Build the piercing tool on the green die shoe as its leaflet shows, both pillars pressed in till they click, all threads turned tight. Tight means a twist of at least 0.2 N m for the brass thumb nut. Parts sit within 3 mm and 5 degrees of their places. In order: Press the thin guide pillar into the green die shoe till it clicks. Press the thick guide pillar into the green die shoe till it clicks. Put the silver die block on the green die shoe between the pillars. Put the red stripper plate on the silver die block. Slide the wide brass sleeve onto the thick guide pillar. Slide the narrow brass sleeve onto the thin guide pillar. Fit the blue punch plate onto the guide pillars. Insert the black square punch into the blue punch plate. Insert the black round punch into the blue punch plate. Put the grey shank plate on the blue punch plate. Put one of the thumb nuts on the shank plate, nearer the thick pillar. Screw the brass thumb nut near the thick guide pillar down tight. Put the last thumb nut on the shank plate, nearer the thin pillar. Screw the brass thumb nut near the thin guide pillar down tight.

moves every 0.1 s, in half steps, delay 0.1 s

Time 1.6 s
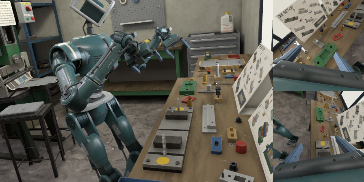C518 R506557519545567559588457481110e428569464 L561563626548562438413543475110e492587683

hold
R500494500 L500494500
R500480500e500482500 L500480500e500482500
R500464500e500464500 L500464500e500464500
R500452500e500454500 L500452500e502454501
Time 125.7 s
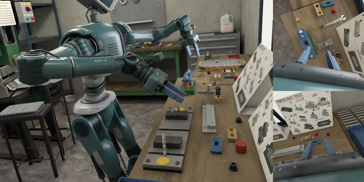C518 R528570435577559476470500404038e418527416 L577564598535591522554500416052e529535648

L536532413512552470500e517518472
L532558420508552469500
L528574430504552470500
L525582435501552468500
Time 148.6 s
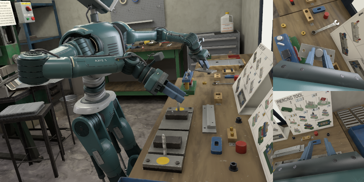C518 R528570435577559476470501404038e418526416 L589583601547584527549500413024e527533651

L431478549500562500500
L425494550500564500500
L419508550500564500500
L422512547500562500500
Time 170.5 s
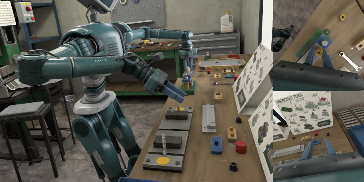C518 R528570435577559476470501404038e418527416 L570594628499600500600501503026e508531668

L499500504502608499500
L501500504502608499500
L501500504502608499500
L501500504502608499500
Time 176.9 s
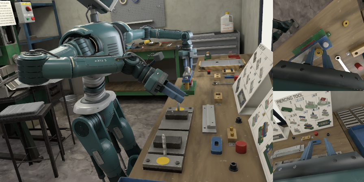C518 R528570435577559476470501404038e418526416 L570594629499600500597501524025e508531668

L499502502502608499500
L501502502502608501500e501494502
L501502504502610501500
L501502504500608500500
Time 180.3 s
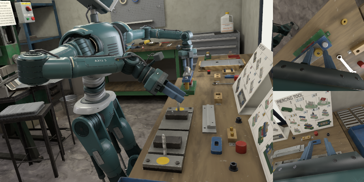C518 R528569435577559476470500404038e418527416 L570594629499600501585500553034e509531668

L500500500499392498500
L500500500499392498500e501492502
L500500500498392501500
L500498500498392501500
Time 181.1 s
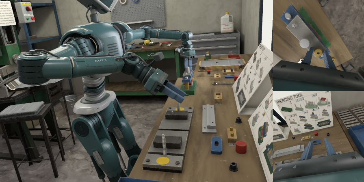C518 R528569435577559476470500404038e418526416 L570594629500600500445499583034e508530668

L499500498500392500500
L500500500500400500500
L500500500500436500500
hold
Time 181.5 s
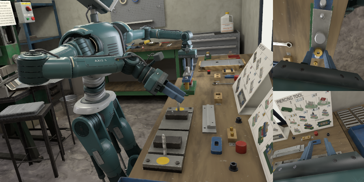C518 R528569435577559476470500404038e418526416 L570594629499600501405499531034e508531668

hold
L500500500500500500500
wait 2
L500500500500500500466
hold
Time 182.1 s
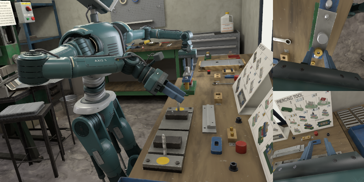C518 R528569435577559476470500404038e418526416 L570594629499600501404499529029e508531668

hold
hold
L500500500500508500500
L500500500500544500500
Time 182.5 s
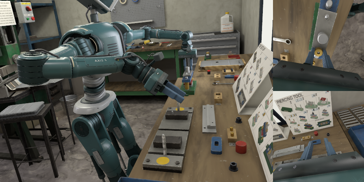C518 R528569435577559476470500404038e418526416 L570594629499600501405499531025e508531668

L500500500500584500500
L500500500500604500500e501492502
L498500501500608500500
L498500501500610500500
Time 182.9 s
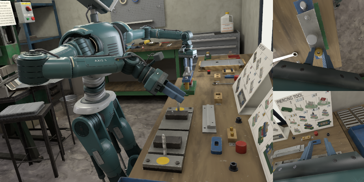C518 R528569435577559476470501404038e418526416 L570594629500600500446499584025e508530668

L498500501501610502500
L500500500501608502500
L499500502501608502500
L499500502501608502500
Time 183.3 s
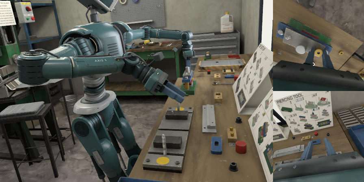C518 R528569435577559476470501404038e418526416 L571594629500600500524500597025e508530668

L499500502502608501500
L499500502502608501500
L499500502502608501500
L499500502502608501500e504496499
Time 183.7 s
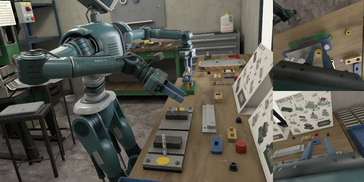C518 R528570435577559476470501404038e418526416 L570594629500600500586501551025e508531668

L499500502502610501500
L501500502502610499500
L501500502502608499500
L501500502502608499500
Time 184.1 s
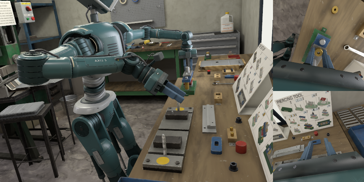C518 R528569435577559476470501404038e418526416 L570594629499600500597501474025e508530668

L501500502502608499500
L501500502502608499500
L501500502502610499500e501494502
L501500502502610499500
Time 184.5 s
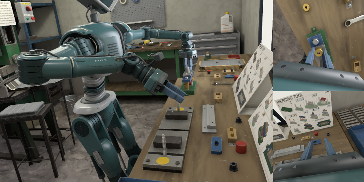C518 R528570435577559476470501404038e418526416 L570594629499600500548500412025e508530668

L501500502502608499500
L501500502502608499500
L501500502502600499500
L501500502502564499500
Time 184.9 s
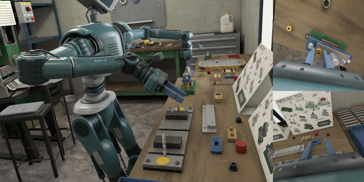C518 R528569435577559476470500404038e418527416 L570594629499600500473499404025e508530668

L501500502502524499500
hold
hold
L501500502502500499510
L501500502502500499509
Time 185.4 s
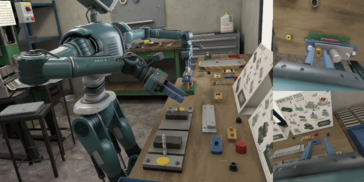C518 R528569435577559476470501404038e418527416 L570594629499600500463499407025e508530668

hold
hold
L499500498500492500500
L499500498499456498500
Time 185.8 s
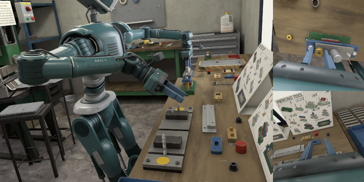C518 R528569435577559476470500404038e418527416 L570594629499600500463500407034e508530668

L500500500499416498500
L500500500500396500500
L500500500500392500500e504496499
L500502500500392500500
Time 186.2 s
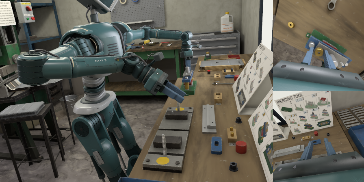C518 R528569435577559476470500404038e418526416 L570594629499600501523501403034e508530668

L500500500499390498500
L500500500499390498500
L500500500500392500500
L500500500498392501500
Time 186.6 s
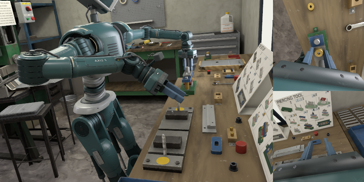C518 R528569435577559476470500404038e418526416 L570594629500600501586501449034e508531668

L500500500498392501500
L500500500500390500500
L500500500500390500500e504496499
L500500500500392500500
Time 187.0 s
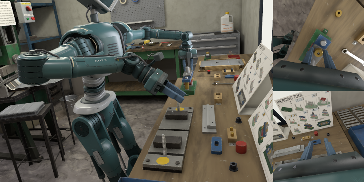C518 R528569435577559476470500404038e418526416 L570594629499600500597501526034e508531668

L500498500499392498500
L500500500500392500500
L500500500500392500500
L500502500500392500500
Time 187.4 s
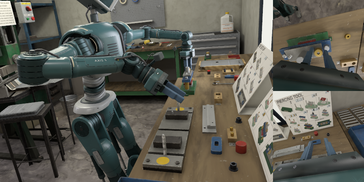C518 R528569435577559476470500404038e418526416 L570594629499600500549500587034e508531668

L500500500499392498500
L500500500499392498500e501494502
L500500500500392500500
L500498500498392501500
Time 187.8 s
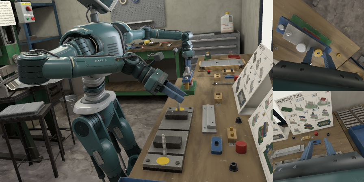C518 R528570435577559476470500404038e418527416 L570595629499600501471499596034e508530668

L500500500498392501500
L500500500500392500500
L500500500500400500500
L500500500499436498500
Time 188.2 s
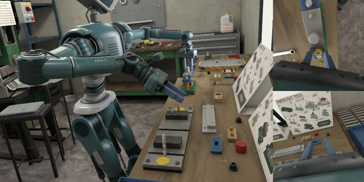C518 R528569435577559476470500404038e418527416 L570594629499600500412499547034e508531668

L500500500500476500500
hold
hold
L500500500500500500466
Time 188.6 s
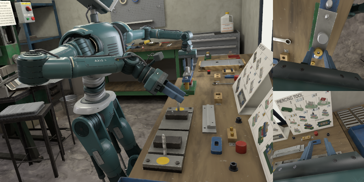C518 R528569435577559476470500404038e418527416 L570594629499600500404499529034e508531668

hold
hold
hold
hold
hold
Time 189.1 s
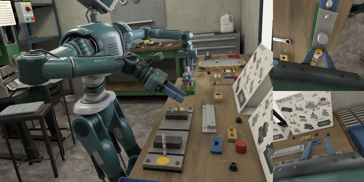C518 R528569435577559476470500404038e418527416 L570594629499600500404499529026e508531668

hold
hold
L500500500500508500500
L500500500500546500500
L500502500500584500500
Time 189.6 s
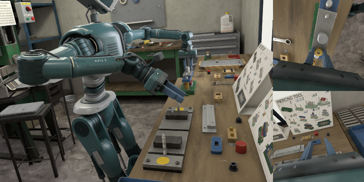C518 R528569435577559476470500404038e418527416 L570594629499600500406499535026e508531668

L500502500500604500500e499494502
L498502501500608500500
L498502501500608500500
L498502501500608500500
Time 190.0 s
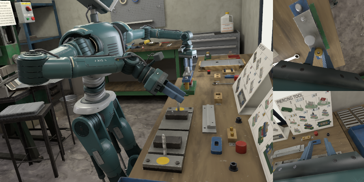C518 R528569435577559476470501404038e418526416 L570594629499600500456500590026e508530668

L498502501502608499500
L498502501502610501500
L499502502501608502500
L499502502502608501500
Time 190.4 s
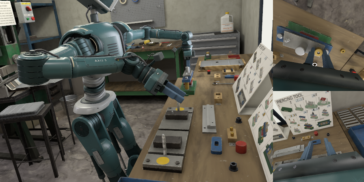C518 R528570435577559476470500404038e418526416 L571594629500600500533500594026e508531668

L499502502502608501500
L499502502502610501500e504496499
L499502502502608499500
L499502502502608499500
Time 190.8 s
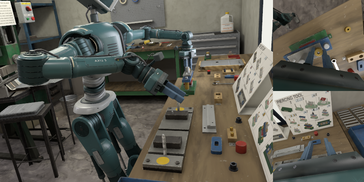C518 R528570435577559476470501404038e418526416 L570594629499600500591501542025e508530668

L501502502502610499500
L501502502502608499500
L501502502502608499500
L501502504502608499500
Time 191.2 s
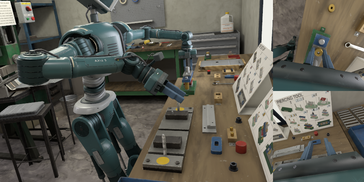C518 R528569435577559476470501404038e418526416 L570594629500600500593501464025e508531668

L501502502500608500500e501494502
L501502502501608502500
L501502502501610502500
L501502502502608499500
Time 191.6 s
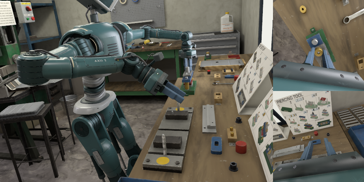C518 R528570435577559476470501404038e418527416 L570595629499600500539500408025e508530668

L501502502502608499500
L501502502500602500500
L501502502500566500500
hold
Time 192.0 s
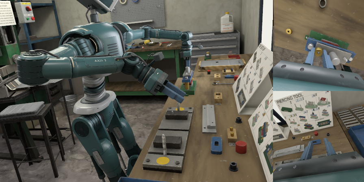C518 R528569435577559476470501404038e418527416 L570595629500600500467500406025e508530668

hold
hold
L501502502502500499510
L501502502502500499509
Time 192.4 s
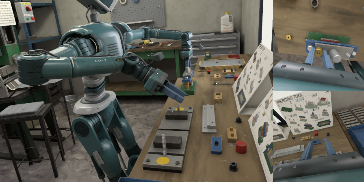C518 R528569435577559476470501404038e418527416 L570595629500600500463500407026e508530668

hold
hold
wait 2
L501486498
L503470503500496500510
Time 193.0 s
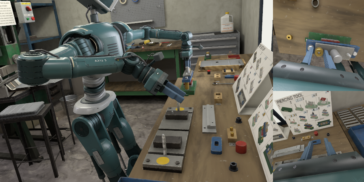C518 R528569435577559476470500404038e418527416 L570595629500600501463501407034e508530668

L510452526500480500500
L520446557498460501500
L530462583498444501500
L536490598500436500500
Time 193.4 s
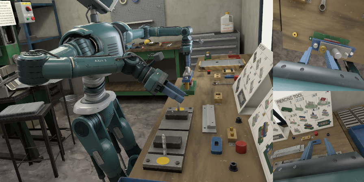C518 R528569435577559476470501404038e418527416 L573585637500600500482500402044e506529669

L536524598500432500500
L534550590500430500500
L527572575502430499500e516508491
L524584562502432499500e519512486
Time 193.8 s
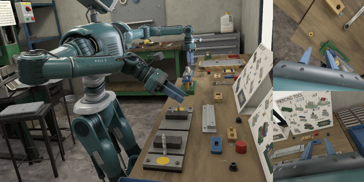C518 R528569435577559476470500404038e418526416 L580591657499600499532499405044e508530668

L519578546501444498500e517516487
L511562532501458498500e516514489
L507538519501474498500
L502516508500488500500
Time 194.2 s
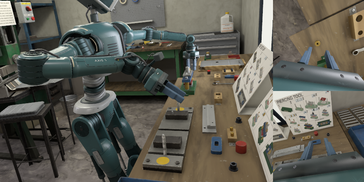C518 R528569435577559476470500404038e418526416 L583606666500600500566500424044e511533666

L501506502
hold
hold
hold
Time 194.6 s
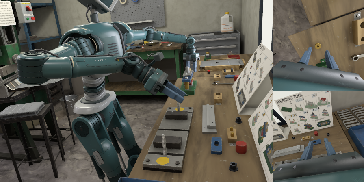C518 R528569435577559476470500404038e418526416 L584607667500600500568500426044e512533665

L498514499
L495532497
L495548495500502500500
L495554497
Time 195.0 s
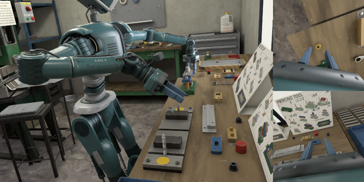C518 R528569435577559476470500404038e419526416 L583613666500600500567500426044e512535665

L497554497
L499548498
L500530500
hold
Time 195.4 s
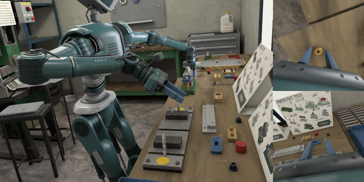C518 R528569435577559476470500404038e418526416 L583623666500600500567500426044e514538663

hold
L500498500500500500460
L500500500500500500460
L500500500500500500460
L500500500500500500464
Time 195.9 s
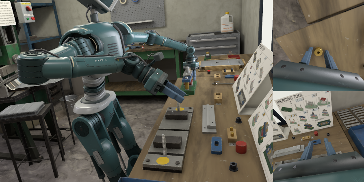C518 R528569435577559476470500404038e418526416 L583623666500600500567500426031e514538663

hold
hold
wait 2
L499482498
L499460496500492500500
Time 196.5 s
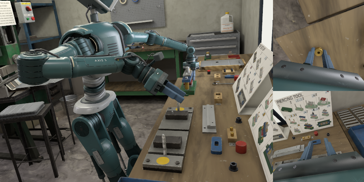C518 R528569435577559476470500404038e418526416 L582623666500600500567500426026e514538663

L497434490500462500500
L493416483500430500500
L491408476498414501500
L490408472498408501500
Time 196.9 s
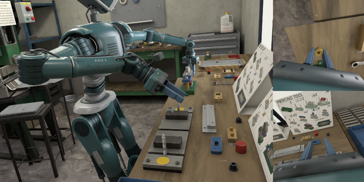C518 R528569435577559476470500404038e419526416 L582607663500600500588500453026e509533667

L491410469500408500500
L491410469500408500500
L491412467498406501500
L488412466498406501500
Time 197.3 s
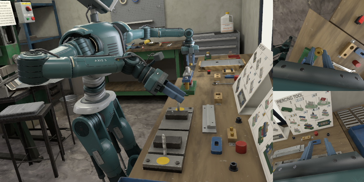C518 R528569435577559476470500404038e419526416 L580588657500600500598500519026e506529669

Re500502500 L487414462498406501500e500480500
L486416458500408500500
L486418452500408500500
L482426445498406501500
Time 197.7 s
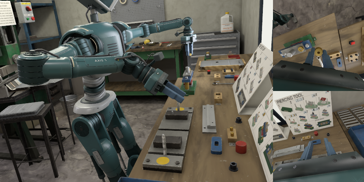C518 R528570435577559476470500404038e418526416 L577569648500600500564500577026e507526669

L480436437498408499500
L477448427498406499500
L475476420498406501500
L472506416498406501500
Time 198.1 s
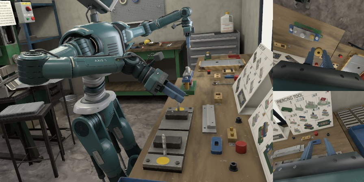C518 R528569435577559476470500404038e418526416 L573557634501600500501500600026e510524667

L474536422498408501500
L478556429498408501500e508504492
L481570439496406501500
L483574447498406499500
